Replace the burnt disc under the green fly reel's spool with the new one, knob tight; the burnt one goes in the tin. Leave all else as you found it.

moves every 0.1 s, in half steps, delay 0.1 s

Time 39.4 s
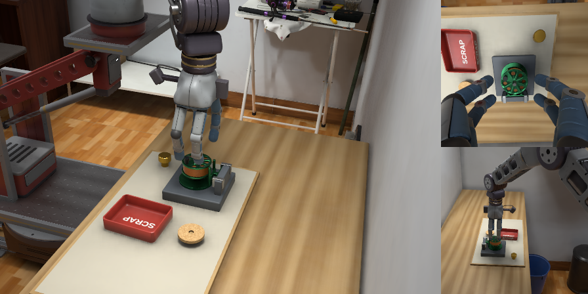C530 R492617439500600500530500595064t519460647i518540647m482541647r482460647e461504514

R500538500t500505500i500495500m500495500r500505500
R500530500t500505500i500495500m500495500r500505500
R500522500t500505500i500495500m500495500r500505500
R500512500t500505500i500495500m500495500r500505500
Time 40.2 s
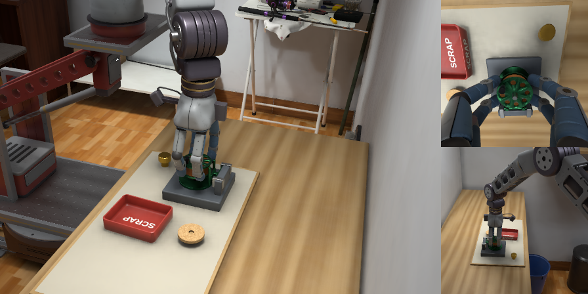C530 R492625439500600500530500595039t519472647i518528647m482529647r482471647e462508511

Rt500505500i500494500m500495500r500505500
Rt500500499i500499500m500498500r500505500
R500496500t500503499i500495498m500496499r500504499
R500478500t500506498i500490496m500491497r500508497
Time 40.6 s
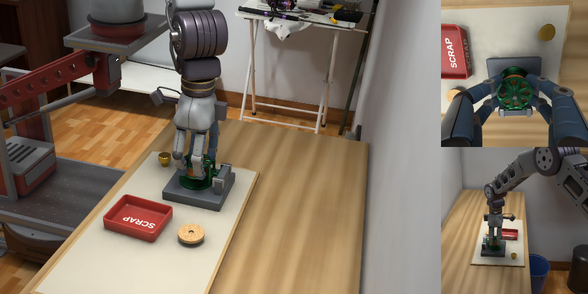C530 R492625439500600500530500595035t519474647i518525648m482527647r482475647e462508512

R500458500t500509498i500486496m500487496r500512496
R500442500t500507498i500489497m500490497r500510497
R497440501m500491498
R484450502
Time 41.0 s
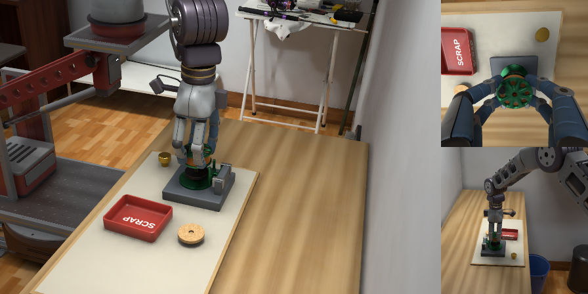C530 R492616439500600500530500595032t519476646i518524646m482526646r482475646e460502515

R468470503500504500500
R441504509500510500500
R423534511500512500500
R416560510500512500500
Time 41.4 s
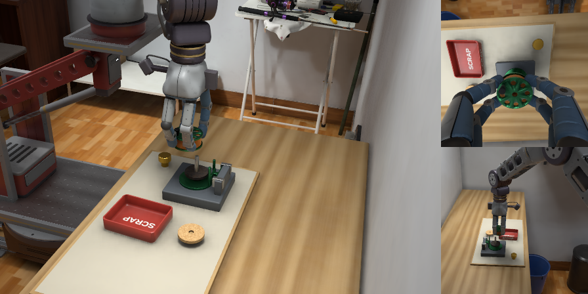C530 R483613440500600500534500594032t519476646i518524646m482526646r482475646e454498516

R423572509500512500500
R438580507500510500500
R454580505500508500500
R475566502
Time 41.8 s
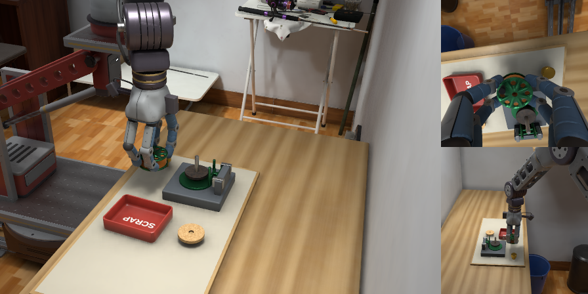C530 R469626442500600500541500591032t519476646i518524646m482526646r482475646e450501512

R491548500
R500524500
R500508500
Rt500507498i500489497m500489497r500511497
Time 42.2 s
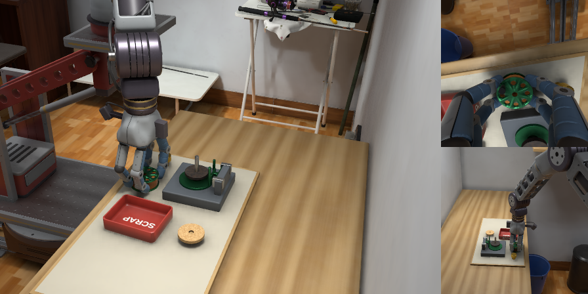C530 R466636442500600500542500591032t519476646i518524646m482526646r482476646e449507508

Ri500490498m500491498r500509498
Rt500505499i500492498m500492498r500507498
Rt500502500i500497500m500497500r500503500
R500502500499502502500t500499500i500501500m500501500r500499500
hold
Rt500499500i500501500m500501500r500499500
